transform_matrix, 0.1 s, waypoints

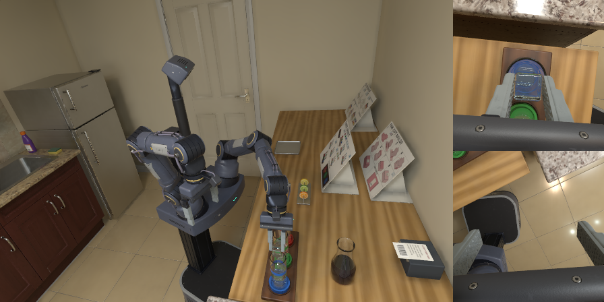R 403 -367 432, 0 0 -100, 0 -100 0, 110. L 581 -228 221, 15 -37 -92, -93 -37 0, 31. Base. Camera 908 -803 991, -57 67 -48, 80 59 -13
right matrix: 1.000 0.001 0.004 0.403 0.001 -1.000 0.001 -0.367 0.004 -0.001 -1.000 0.432; gripper: 0.110
left matrix: 0.335 -0.930 0.149 0.581 -0.854 -0.366 -0.370 -0.228 0.399 -0.003 -0.917 0.221; gripper: 0.031
base: 0.000 0.000 0.000

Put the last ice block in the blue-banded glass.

right matrix: 1.000 0.001 0.004 0.402 0.001 -1.000 0.001 -0.366 0.004 -0.001 -1.000 0.433
left matrix: 0.329 -0.932 0.152 0.585 -0.853 -0.362 -0.375 -0.235 0.405 -0.006 -0.914 0.217; gripper: 0.026
